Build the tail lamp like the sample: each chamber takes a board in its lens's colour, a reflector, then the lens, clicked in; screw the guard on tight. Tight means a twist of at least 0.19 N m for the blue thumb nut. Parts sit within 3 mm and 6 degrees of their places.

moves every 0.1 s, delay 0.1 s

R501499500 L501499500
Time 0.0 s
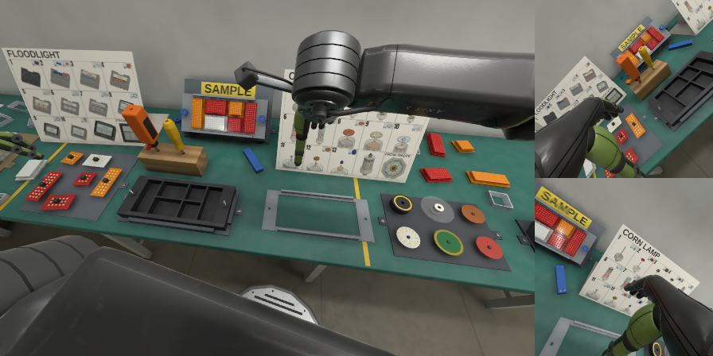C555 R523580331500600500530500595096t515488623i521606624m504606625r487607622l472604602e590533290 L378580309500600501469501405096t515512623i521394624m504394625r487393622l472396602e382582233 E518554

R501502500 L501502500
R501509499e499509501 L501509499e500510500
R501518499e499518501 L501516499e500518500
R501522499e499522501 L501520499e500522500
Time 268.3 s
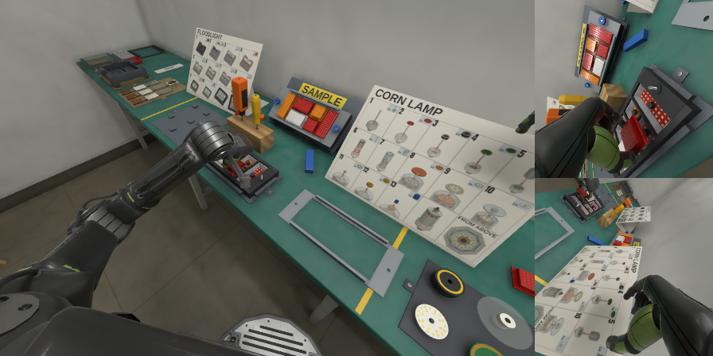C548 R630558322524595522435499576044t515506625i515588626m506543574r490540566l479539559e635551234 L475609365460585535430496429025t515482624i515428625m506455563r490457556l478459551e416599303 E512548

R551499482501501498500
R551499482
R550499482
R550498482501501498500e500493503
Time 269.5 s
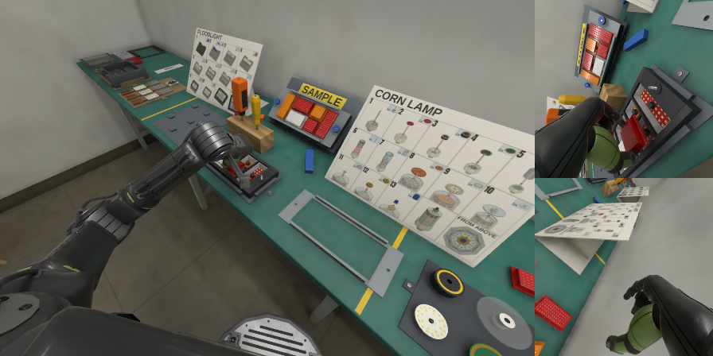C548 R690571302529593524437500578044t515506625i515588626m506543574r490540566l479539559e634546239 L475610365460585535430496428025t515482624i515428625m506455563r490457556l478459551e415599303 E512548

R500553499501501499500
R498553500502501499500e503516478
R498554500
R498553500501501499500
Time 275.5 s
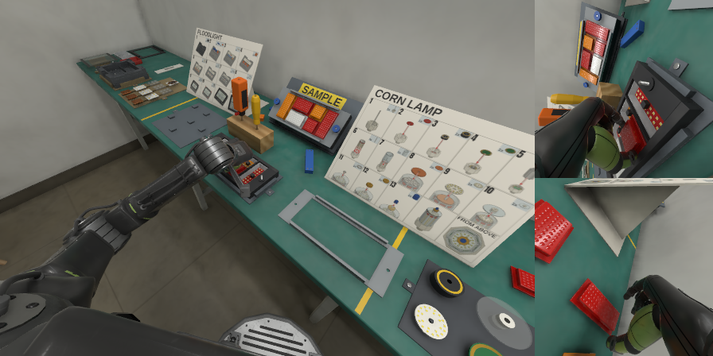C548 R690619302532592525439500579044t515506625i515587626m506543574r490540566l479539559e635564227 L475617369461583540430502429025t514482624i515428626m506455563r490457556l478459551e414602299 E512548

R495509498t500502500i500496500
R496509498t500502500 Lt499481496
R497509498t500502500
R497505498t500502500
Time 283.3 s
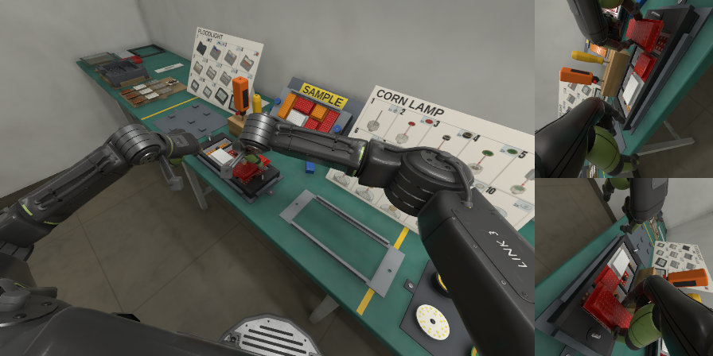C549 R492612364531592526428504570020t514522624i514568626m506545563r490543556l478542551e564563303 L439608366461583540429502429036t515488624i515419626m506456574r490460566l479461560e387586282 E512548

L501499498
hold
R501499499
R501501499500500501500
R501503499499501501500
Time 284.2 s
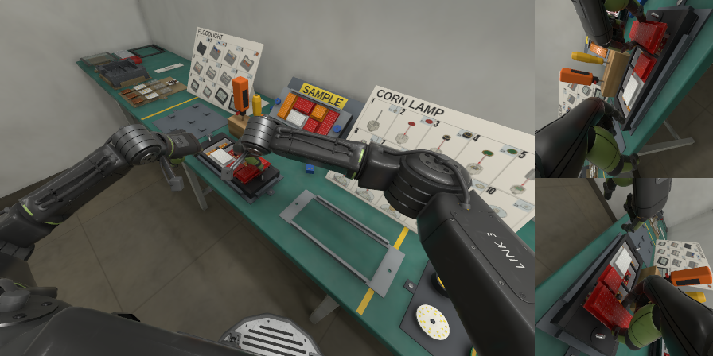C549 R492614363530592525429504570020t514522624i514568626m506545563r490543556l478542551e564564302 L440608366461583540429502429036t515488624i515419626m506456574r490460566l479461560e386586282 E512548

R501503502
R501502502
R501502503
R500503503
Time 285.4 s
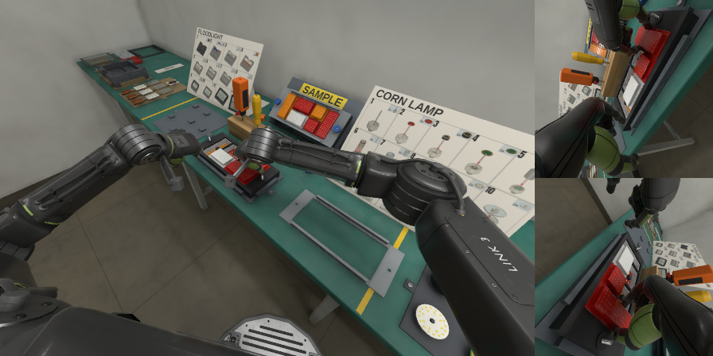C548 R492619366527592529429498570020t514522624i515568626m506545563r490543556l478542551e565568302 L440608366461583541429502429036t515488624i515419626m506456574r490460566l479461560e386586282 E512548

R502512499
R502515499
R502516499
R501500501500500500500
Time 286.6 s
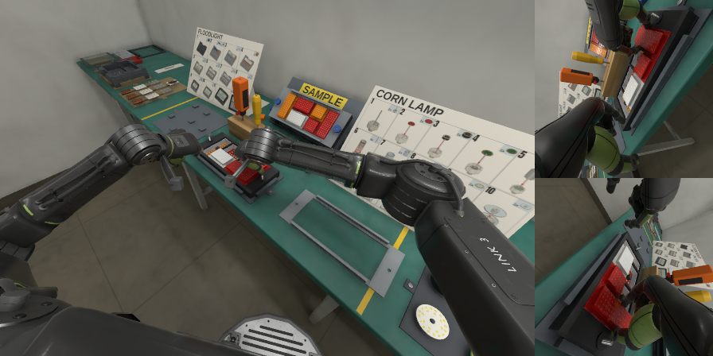C548 R492619366527592529429499570020t514521624i515568625m506545563r490543556l478542551e565568302 L440608366461583541429502429036t515488624i515419626m506456574r490460566l479461560e386586282 E512548

R501497498
Rt501518496i503481495
hold
hold
R500494499501500500500
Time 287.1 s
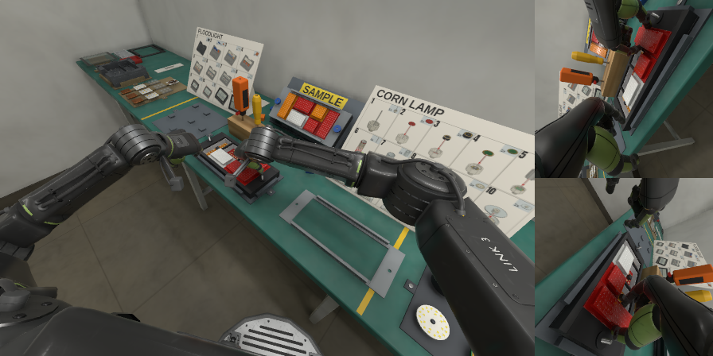C549 R492618365527592528429499570020t515522624i515569626m506545563r490543556l478542551e565568302 L440608366461583540429502429036t515488624i515419626m506456574r490460566l479461560e386586281 E512548

R499492499502500500500
hold
R500495499
hold
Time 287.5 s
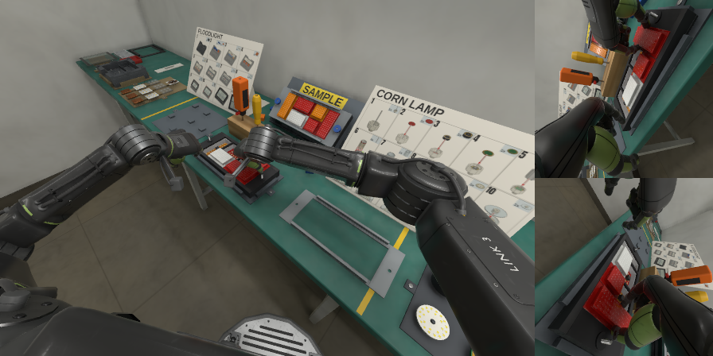C549 R492617365527592529429498570020t515521625i516568626m506545563r490543556l478542551e565568302 L440608366461583540429502429036t515488624i515419626m506456574r490460566l479461560e386586281 E512548

hold
R500496499t499514497i501486496
R500495499t500505499i500495499
R500492499t500499500i500501500
R501489499t500497500i500503500
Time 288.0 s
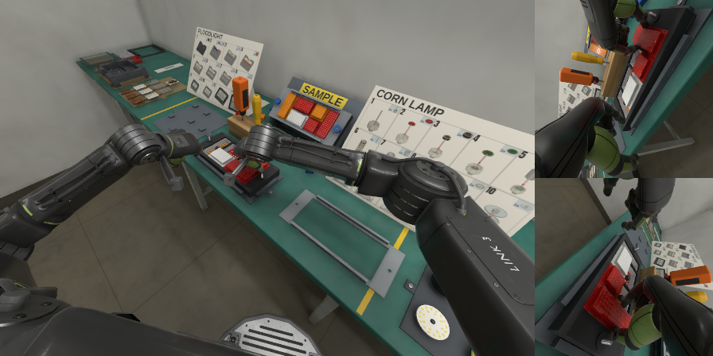C549 R491617365527592529429498570021t515520625i515568626m506545563r490543556l478542551e565567302 L440608366461583540429502429036t515488624i515419626m506456574r490460566l479461560e386586281 E512548

R501484498t500496500i501506500
R501484498t500485500i500517500m500499505r500498503l501498503
R501488499t501476500i500527500m500498507r500497504l500499503
R501494499t501475499i500527499m500498507r500498506l500499504
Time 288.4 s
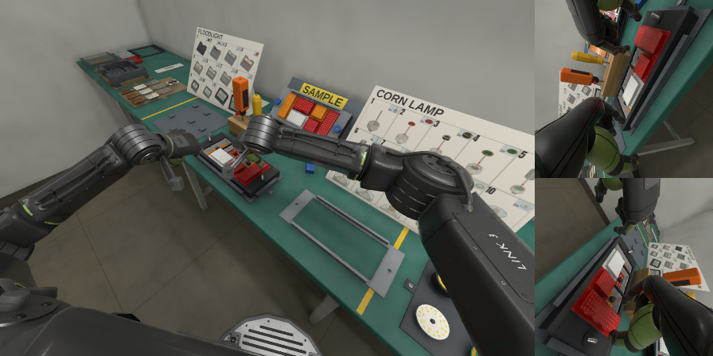C548 R491610365527592530429498570037t515511625i516581626m506544565r490542558l478541553e566565302 L440608366461583541429502429036t515488624i515419626m506456574r490460566l479461560e386586282 E512548

Rt500482498i500519497m500500506l500499502
R501499499m500500505l501498504
Rr500500502
Rr500500502l501499503
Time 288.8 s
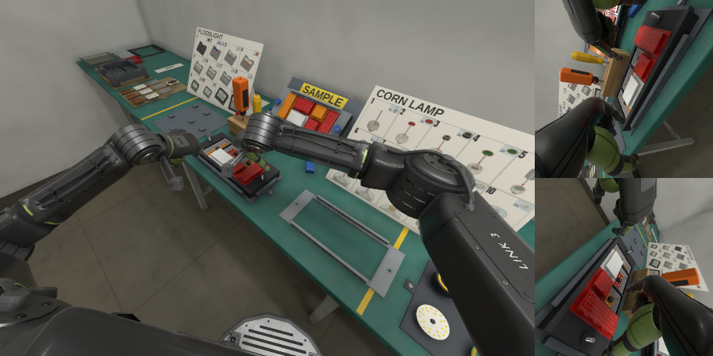C549 R492610366527592530429498570070t515488623i516605624m506543573r490540563l478539557e566564302 L440608366461583540429502429036t515488624i515419626m506456574r490460566l479461560e387586282 E512548

Rr500500502
Rr500500502
Re497509499
Re495522497
R500499498e493529495
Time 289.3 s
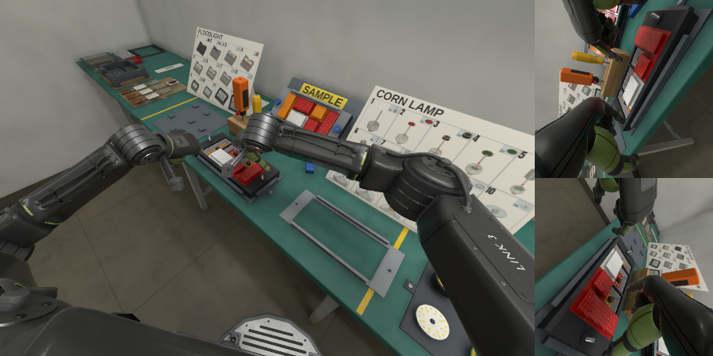C548 R491610366527592530429498570071t515488623i516605624m506543574r490540566l479539559e565566302 L440608366461583541429502429036t515488624i515419626m506456574r490460566l479461560e387586282 E512548

Re490532493
Re488531492
Re485530491
Re484528490
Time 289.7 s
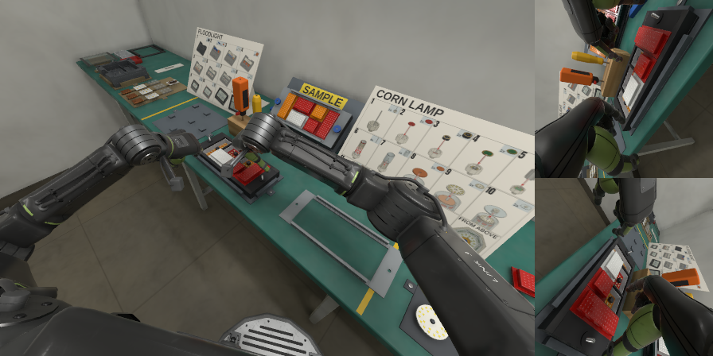C548 R491610365527592529429498571071t515488623i516605624m506543574r490540566l479539559e562578299 L440608366461583540429502429036t515488624i515419626m506456574r490460566l479461560e386586282 E512548

Re485522491
R501500499
hold
hold
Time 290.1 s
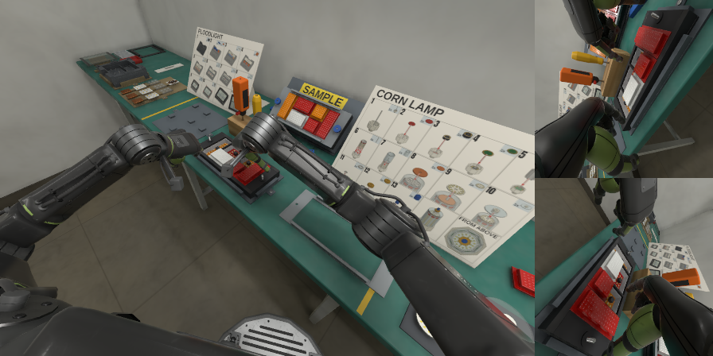C548 R492610366527592529429498571071t515488623i516605624m506543574r490540566l479539559e557588296 L440608366461583540429502429036t515488624i515419626m506456574r490460566l479461560e387586282 E512548

R501499499500499500500
hold
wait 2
Ri502501500m499501508
Ri505501501m498507528
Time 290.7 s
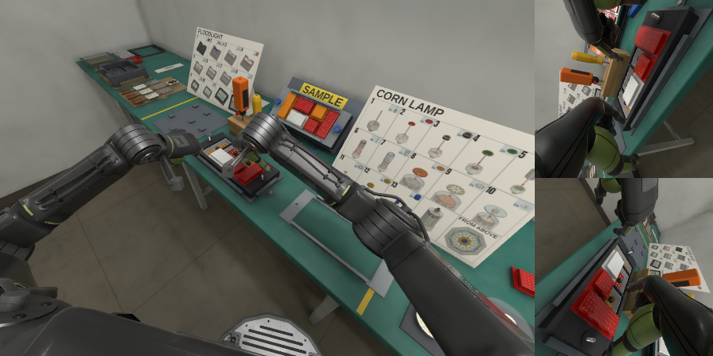C548 R492610366527592530429498570071t515488623i516605624m506543574r490540566l479539559e557587296 L440608366461583541429502429036t515488624i515419626m506456574r490460566l479461560e387586282 E512548

Ri507500501m499533546
Ri506499501m499557540
Rm501548520
Rm503531503
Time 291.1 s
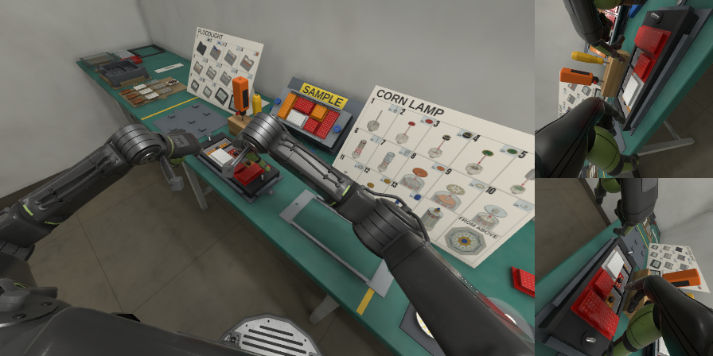C548 R492610366527592530429498570087t515488623i523606624m504574622r490540566l479539559e557587296 L440608366461583540429502429036t515488624i515419626m506456574r490460566l479461560e387586282 E512548

Rm502513499
hold
R505497496t500509501i500491501m500488500
R514493491t500511501i500488501m500488500e519494502
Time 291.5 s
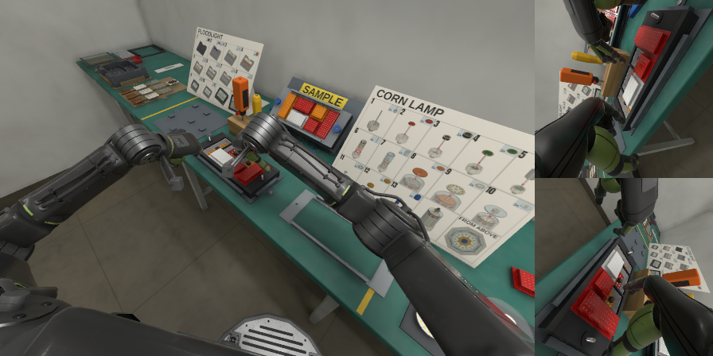C548 R492610366527592530429498570096t515488623i524605624m507606625r490540566l479539559e557587296 L440608366461583540429502429036t515488624i515419626m506456574r490460566l479461560e387586282 E512548

R526490484t500513501i500488500m500488500e536487503
R539490477t500506501i500499500m499500500e546491498
R546492472t500502500i500499500m500498500
R549493470t500506500i500497500m500497500
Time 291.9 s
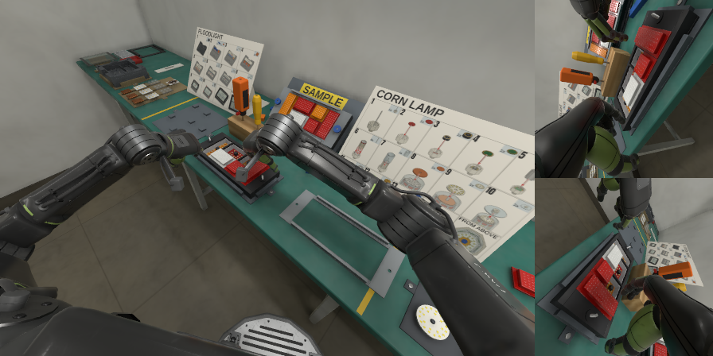C549 R502607360527591530429498570076t515501625i524593625m506593625r490540566l479539559e571585296 L440608366461583541429502429036t515488624i515419626m506456574r490460566l479461560e387586282 E512548

R549495470499501500500t500514500i499491500m500492500r500500497l500501498
R549497471499503500500t500500499i500499500m500499500r500500501l500500501
R549498471498505501500t500495500r500500501l500500501
R548498471498508502500
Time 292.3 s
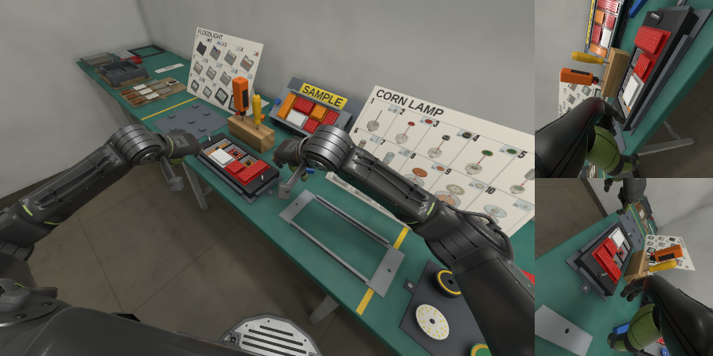C548 R523605347527592530430497571063t515510625i523588626m506588625r490540564l479539558e591588288 L439608366461583541429502429036t515488624i515419626m506456574r490460566l479461560e386586282 E512548

R548498471497511502500t500497500
R549498471497512502500
R549498471497511502500
R549498471497511502500e536493463
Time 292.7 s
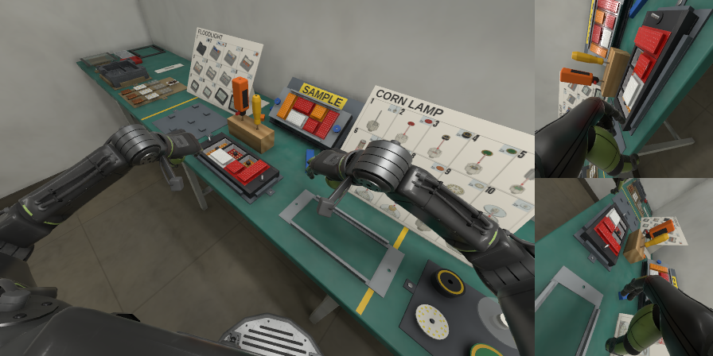C548 R543604335528593523441498580073t515503625i524591626m506591625r490540566l479539560e607590275 L439608366461583541429502429036t515488624i515419626m506456574r490460566l479461560e386586282 E512548

R549498471498512503500
R549498471498512503500
R549498471498511503500
R549497471498511503500
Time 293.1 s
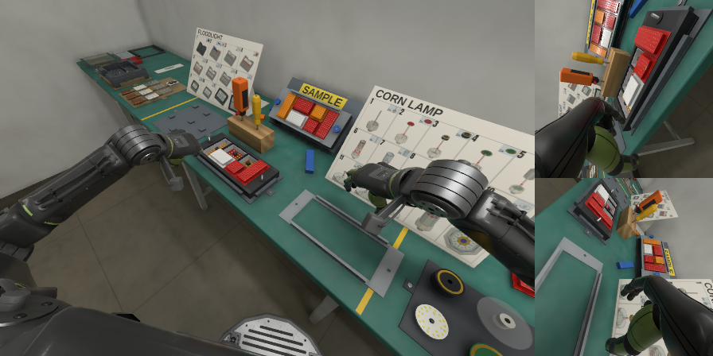C548 R564604323527595516455498589073t515503624i524591626m506591625r490540566l479539560e622586257 L439608366461583541429502429036t515488624i515419626m506456574r490460566l479461560e386586282 E512548

R548498471498511503500
R549498471498512503500
R548498472499512503500
R548498472499511503500
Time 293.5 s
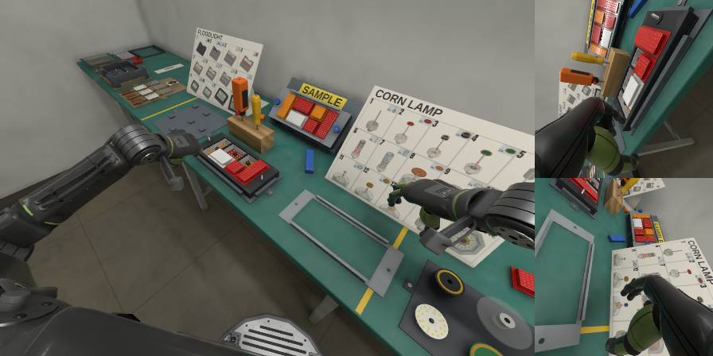C548 R585603310525597509471499596073t515503624i524591626m506591625r490540566l479539560e634574231 L439608366461583541429502429036t515488624i515419626m506456574r490460566l479461560e386586282 E512548

R549497471499511503500
R548497472500511503500e485419449
R548497472500511503500
R549497472500512503500
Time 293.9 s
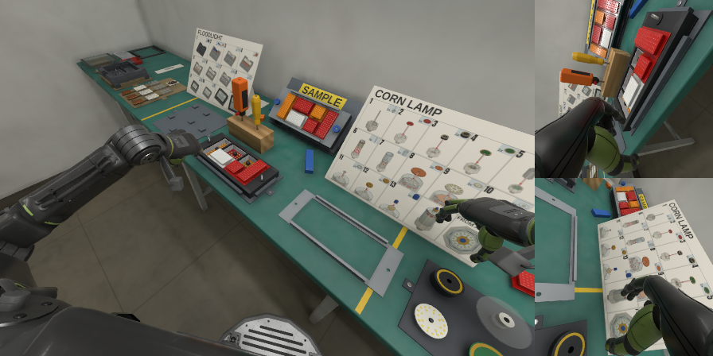C548 R605603298521598504487499599073t515503624i524591626m506591625r490540566l479539560e633542206 L439608367461583541429502429036t515488624i515419626m506456574r490460566l479461560e386586282 E512548

R550498473500512503500
R551498476500511503500
R553499480500511503500
R554502486500511503500
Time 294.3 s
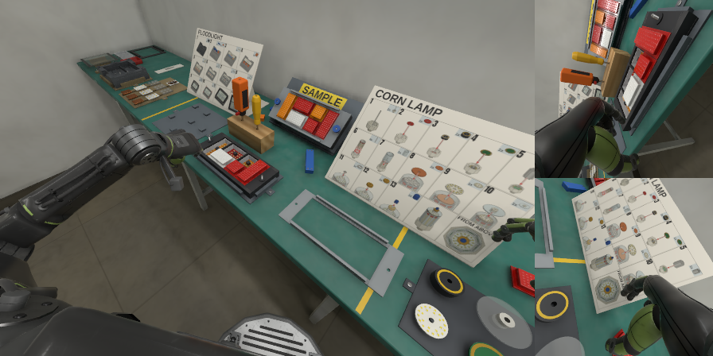C548 R627602287517599500504499600073t515503624i524591626m506591625r490540566l479539560e623523193 L439608367461583541429502429036t515488624i515419626m506456574r490460566l479461560e386586282 E512548

R555503491500511503500
R555504496500511503500
R556504499501511503500
R556504500501511503500
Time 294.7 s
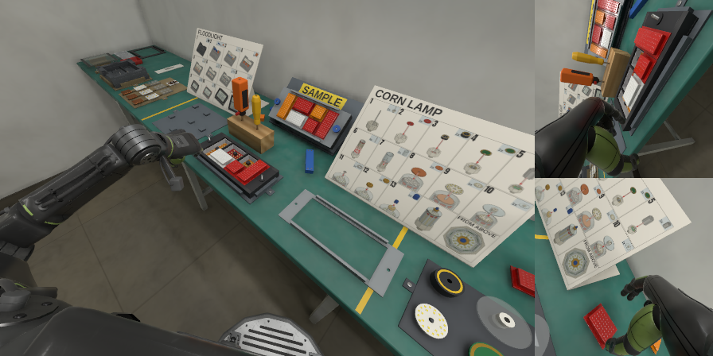C548 R650604282512599498521499598073t515503624i524591626m506591625r490540566l479539560e623524193 L439608367461583541429502429036t515488624i515419626m506456574r490460566l479461560e386586282 E512548

R556503499501511503500
R555504499501511503500
R554504499501511502500
R555503500501511502500
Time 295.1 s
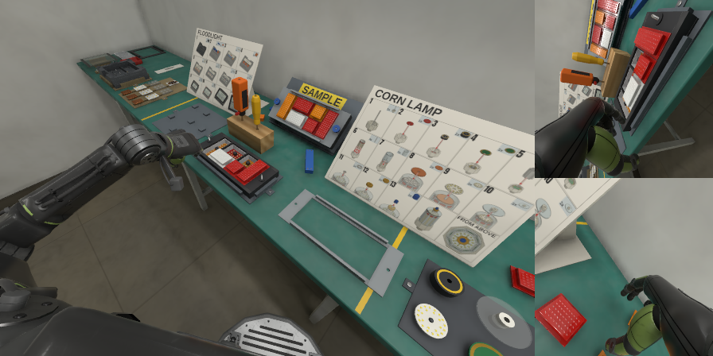C548 R675606282506600498537499593073t515503624i524591626m506591625r490540566l479539560e629534198 L439608367461583541429502429036t515488624i515419626m506456574r490460566l479461560e386586282 E512548

R555505500501511502500
R553510500501511502500
R544515499501511502500
R525520499501509502500
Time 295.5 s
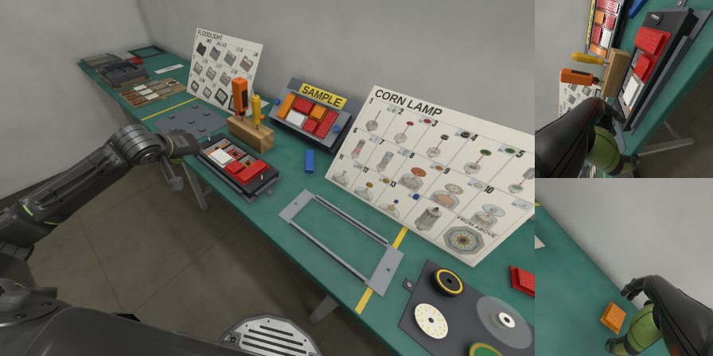C548 R699609282502600499551500586073t515503624i524591626m506591625r490540566l479539560e634549208 L439608367461583541429502429036t515488624i515419626m506456574r490460566l479461560e385586282 E512548

R510518499500505500500
R503509500500503499500
R500501500500501499500
hold
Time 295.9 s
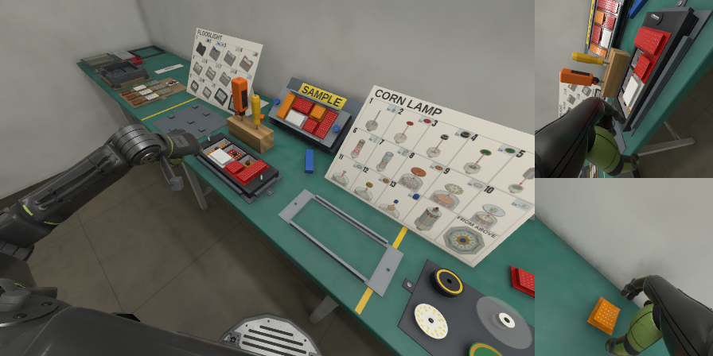C548 R706616281499600500559500581073t515503624i524591626m506591625r490540566l479539560e635557214 L439608367461583541429502429036t515488624i515419626m506456574r490460566l479461560e385586282 E512548

hold
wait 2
R498498500
R497498501
hold
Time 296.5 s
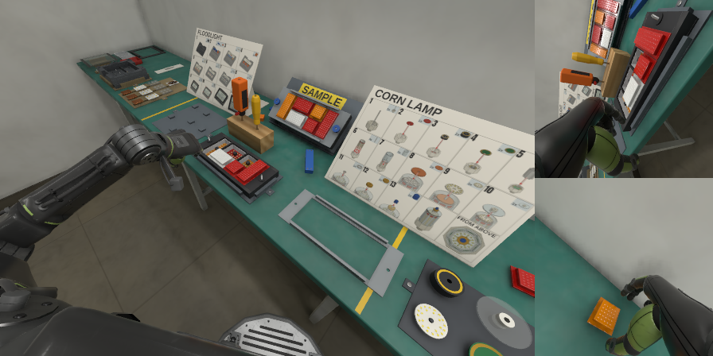C548 R706616282500600500559500581073t515503624i524591626m506591625r490540566l479539560e635557214 L439608366461583541429502429036t515488624i515419626m506456574r490460566l479461560e385586282 E512548

hold
R499505501t500503500i500497500m500496500
R498511503t500505500i500496500m500495500
R497514504500499500500i500496500m500495500
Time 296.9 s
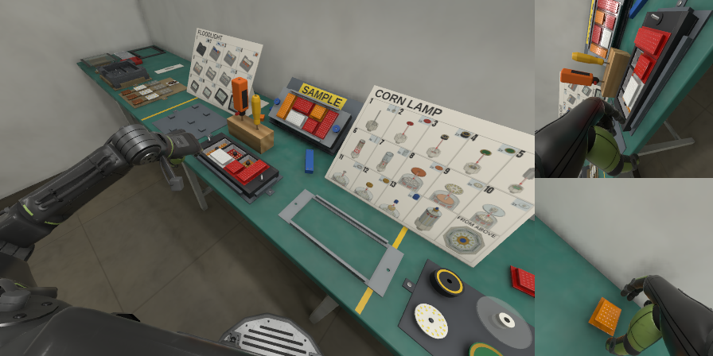C548 R706618282500600500559500581070t515504624i524589626m506589625r490540566l479539560e635557215 L439608367461583541429502429036t515488624i515419626m506456574r490460566l479461560e386586282 E512548

R497513504t500501500i500501500m500499500
R497511503t500505500i500498500m500497500r500500499l500500499
R497509502t500502500i500497500m500499500r500500501l501500500
R497504501t500507500i500496500m500496500r500500499l500500499
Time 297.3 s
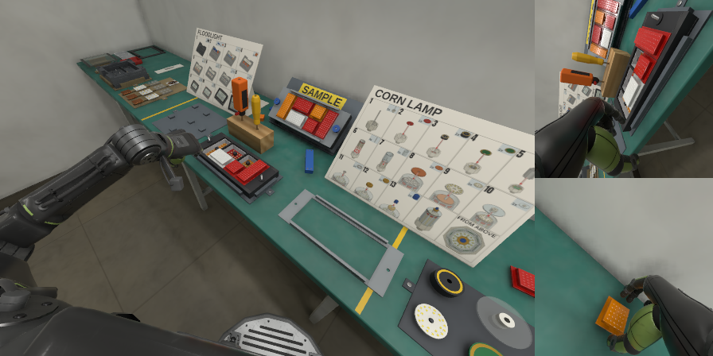C548 R705624283500600500558500581062t515509624i524587626m506585625r490540566l479539559e635559216 L439608366461583541429502429036t515488624i515419626m506456574r490460566l479461560e385586282 E512548

R498500500t500499500i500498500m501500500r500500501l500500501
Rt500499500m500501500
Rm500501500
Rt500506500i500495500m500494500 L500499498
R499498500t500512500i500488500m500488500 L504499491497501497500
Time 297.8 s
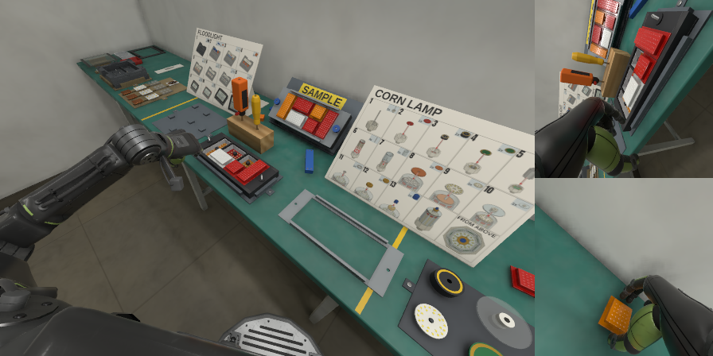C548 R704625284500600500558500581060t515510624i524584626m506584625r490540567l478539560e635560216 L439608367461583541429502429036t515488624i515419626m506456574r490460566l479461560e385586282 E512548

R499498500500499500500i500488500m500488500 L509498482494503495500
Rt500501500i500499500m500499500r500500499 L514496472492505493500
Rt501506499i500499499m500498499r500500498l501500498 L517494465490506491500
Rt501514497i499496499m500495498r500500497l501500497 L519495462488506490500
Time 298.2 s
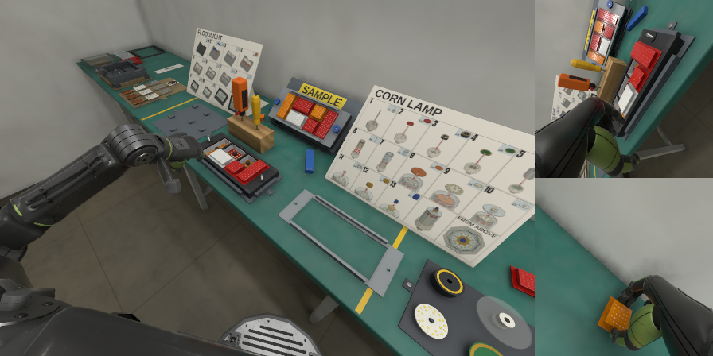C548 R704625284500600500558500582042t515517625i524574626m506574626r490540566l478539560e635560216 L444607359468588536427501432036t515488624i515419626m506456574r490460566l479461560e384584281 E512548

Rt501517497i499492499m500492498r500500497 L519495461487506490500
Rt501514497i499492499r500500497l501500497 L519495462487506490500
R499497500t501516497i499490498m499490497r500500497 L520495462487506490500
R499489500r500500497l501501497 L520496462487506491500
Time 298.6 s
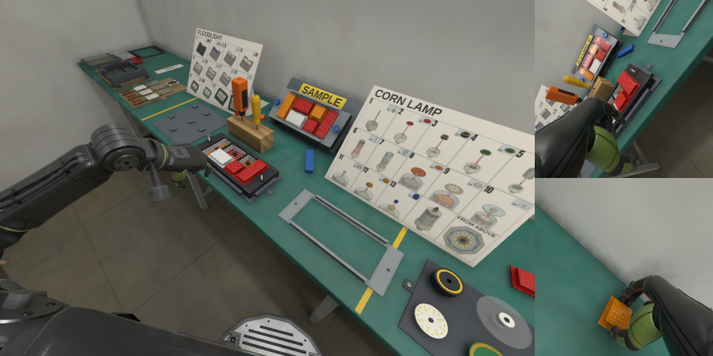C548 R704625284500600500558500582039t515520624i523575625m507575625r490540563l479539557e635560217 L453606342484596522421501439036t515488624i515419626m506456574r490460566l479461560e380579278 E512548

R499477500r500500497 L519496463487506492500
R499463500m500491498l500500498 L516496469488505493500
R498453500r500501497l500500498 L512497476491504495500
R498447500 L506498487495503497500
